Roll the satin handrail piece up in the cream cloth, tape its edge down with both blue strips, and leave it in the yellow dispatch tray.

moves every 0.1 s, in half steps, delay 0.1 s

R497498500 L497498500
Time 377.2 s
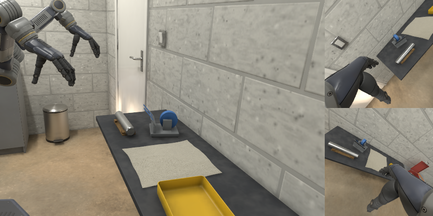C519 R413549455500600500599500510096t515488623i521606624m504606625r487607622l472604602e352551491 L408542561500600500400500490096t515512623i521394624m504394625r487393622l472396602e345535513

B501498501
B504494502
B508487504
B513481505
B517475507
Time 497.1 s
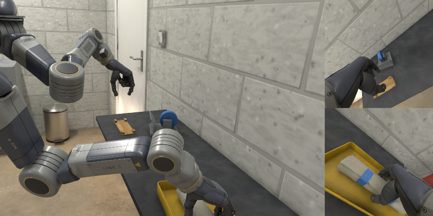C519 R529611373500600499595500532061t515510625i521585626m504586625r487587622l472588609e435585379 L463569500500600500407500464024t515480625i515427625m506456574r490460566l479461560e435542422

Rt500498500i500501500m500501500
hold
R497492500
R497482500
R497466500
R497448500
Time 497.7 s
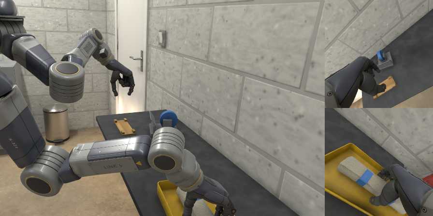C519 R529609373499600500595501532067t515506625i521588626m504588625r487588622l472590609e436584379 L463570500500600500407500464024t515480625i515427625m506456574r490460566l479461560e435542422

R492436497
R476432493
R456432484
R436434476
R424436472500500500500e496502501
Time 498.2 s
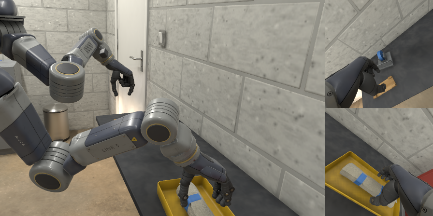C519 R524593371500600500595500532067t515506625i521588626m504588625r487588622l472590609e440583380 L463570500500600500407500464024t515480625i515427625m506456574r490460566l479461560e435542422

R417438470
R418438472
R422440470
R449440466497502494500e540470534
R482454470496504493500e557430602
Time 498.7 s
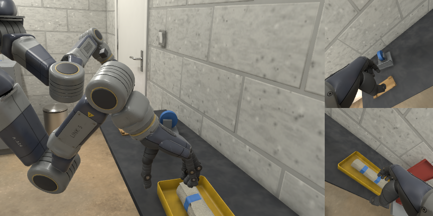C519 R502574362501600499595499532067t515506625i521588626m504588625r487588622l472590609e443581382 L463569500500600500407500464024t515480625i515427625m506456574r490460566l479461560e435542422

R482490496500500503500e545396644
R472510514503496511500e520416610
R476504510501496507500e508456548
R484496499e506482514
hold
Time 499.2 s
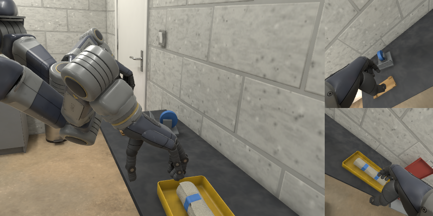C519 R497571361500600500595500532067t515506625i521588626m504588625r487588622l472590609e449565404 L463570501500600500407500464024t515480625i515427625m506456574r490460566l479461560e435542422

R499498499
hold
hold
hold
hold
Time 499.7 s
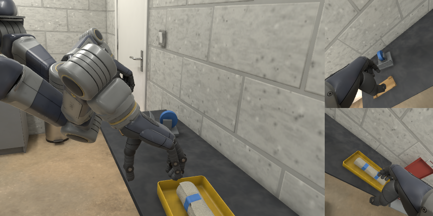C519 R497571361500600500595500532067t515506625i521588626m504588625r487588622l472590609e450564404 L463570500500600500407500464024t515480625i515427625m506456574r490460566l479461560e435542422

hold
R499500499
hold
hold
R497498500
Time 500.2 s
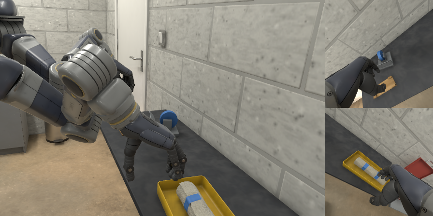C519 R497571360500600500595500532067t515506625i521588626m504588625r487588622l472590609e450564404 L463569500500600500407500464024t515480625i515427625m506456574r490460566l479461560e435542422

hold
hold
hold
hold
hold
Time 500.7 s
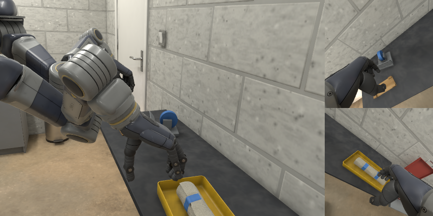C519 R497571360500600500595500532067t515506625i521588626m504588625r487588622l472590609e450564404 L463570500500600500407500464024t515480625i515427625m506456574r490460566l479461560e435542422

done
